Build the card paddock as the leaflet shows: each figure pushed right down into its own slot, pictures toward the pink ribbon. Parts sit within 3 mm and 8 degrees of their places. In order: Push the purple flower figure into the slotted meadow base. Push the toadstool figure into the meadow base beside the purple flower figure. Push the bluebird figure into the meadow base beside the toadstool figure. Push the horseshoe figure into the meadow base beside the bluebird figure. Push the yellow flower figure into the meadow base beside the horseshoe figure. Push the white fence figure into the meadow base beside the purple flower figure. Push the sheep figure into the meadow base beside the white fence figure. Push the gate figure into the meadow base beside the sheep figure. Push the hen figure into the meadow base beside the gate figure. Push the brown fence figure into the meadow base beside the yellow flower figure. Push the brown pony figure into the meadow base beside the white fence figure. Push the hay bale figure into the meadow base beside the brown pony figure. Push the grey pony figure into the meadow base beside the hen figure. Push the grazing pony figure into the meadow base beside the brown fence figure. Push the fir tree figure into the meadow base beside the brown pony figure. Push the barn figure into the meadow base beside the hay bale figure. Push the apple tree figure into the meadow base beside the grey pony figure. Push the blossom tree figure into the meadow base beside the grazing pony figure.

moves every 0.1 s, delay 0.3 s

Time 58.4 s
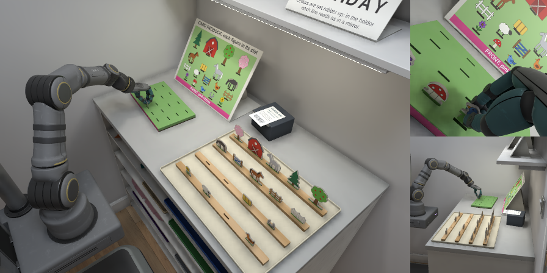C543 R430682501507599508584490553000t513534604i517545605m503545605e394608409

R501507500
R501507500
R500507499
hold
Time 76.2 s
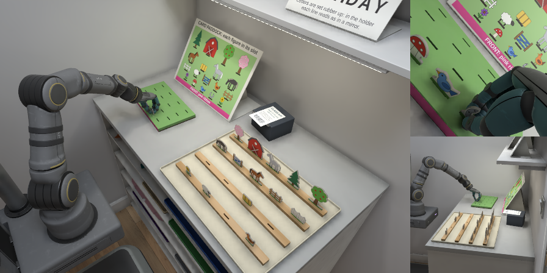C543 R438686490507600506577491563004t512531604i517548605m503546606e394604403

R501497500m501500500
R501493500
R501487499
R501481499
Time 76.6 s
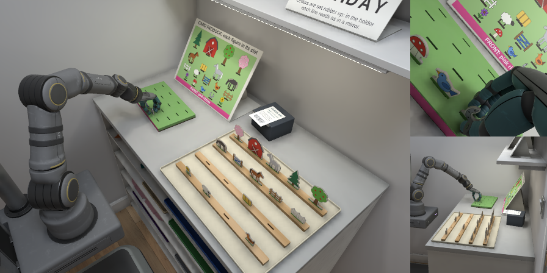C543 R438686490507600506577491563015t512526604i517553605m503553605e394604403

R506477497
R514476494
R528480488
R544486481500501500500
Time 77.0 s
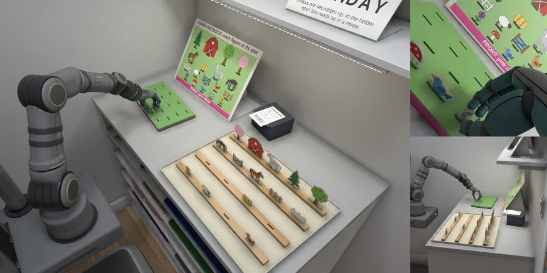C543 R438681490507600506577491563015t512526604i518553605m504553605e395603400

R557490476
R564492473
R565492470500501500500
R565493468
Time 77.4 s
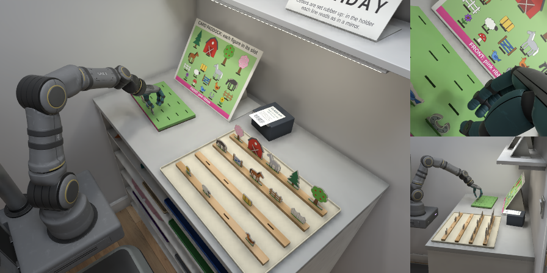C543 R445675487507600506577491563015t512526604i518553605m504553605e397602398

R562493462500501500500
R557493456500501500500
R548494447
R537496440500501500500
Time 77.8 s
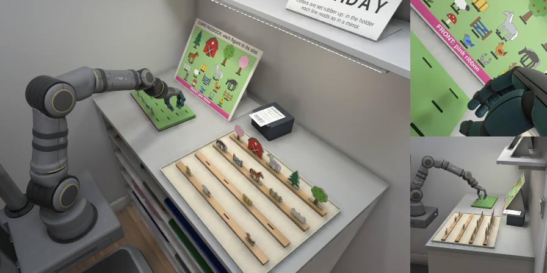C543 R469673477507600506578491562015t512526604i518553605m504553605e405602395

R524500434
R511503431500501500500
R500504429
R491504429
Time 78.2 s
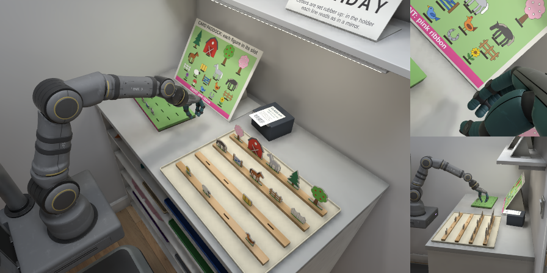C543 R484671462507600506579491561015t512526604i518553605m504553605e409601390

R485504430499501500500
R483504431
R483504436499501501500
R485504445
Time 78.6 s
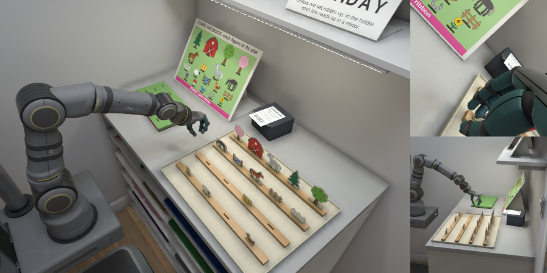C543 R487672439507600506579490560015t512526604i518553605m504553605e403598379

R488505458
R492507472
R496507484
R499505493
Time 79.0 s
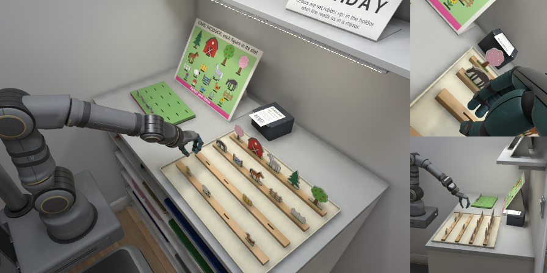C543 R481673417508600506580490559015t512526604i518553605m504553605e392596371

hold
hold
hold
hold
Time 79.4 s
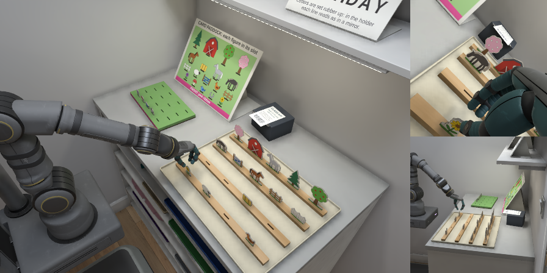C543 R479675409507600506580491559015t512526604i518553605m504553605e389596369

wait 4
R501508500
R501516501
R501520501
R501517500
